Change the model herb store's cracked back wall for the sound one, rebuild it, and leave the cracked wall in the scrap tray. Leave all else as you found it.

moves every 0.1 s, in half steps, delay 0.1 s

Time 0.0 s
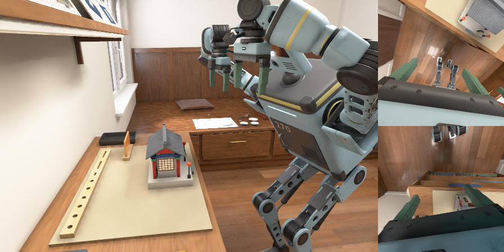C520 R528552512500600500536500407110e525525584 L540538428500600499463500593110e599520395

hold
R500494500e491508494 L500494500
R503482500e478520484 L503482500e505480504
R503470500e472518476 L503468500e506466505
R502458499e481498479 L501456502e506456508
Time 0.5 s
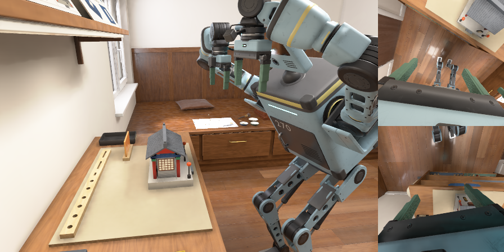C520 R528549512500600500536500407110e523527582 L541535428500600499463501593110e599518395

R500446500498500501500e499470488 L500448500e506452511
R500450500e508458497 L500450500498500501500e504456509
R500454500e507456500 L500454500e503458508
R500458500e507456500 L500456500e503458508
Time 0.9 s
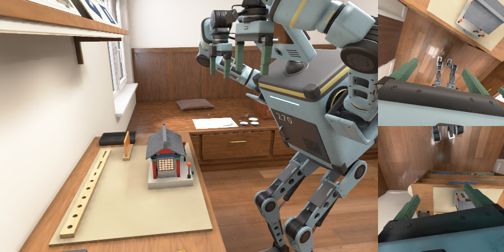C520 R529538512500600499536499407110e521522579 L541524428499600499463501593110e600508398

R500460500e507458500 L500460500e504460505
R500458500e507458500 L500460500e504460505
R500460500e507460500 L497460500e504460505
R500462500e506460501 L497462500e504460505
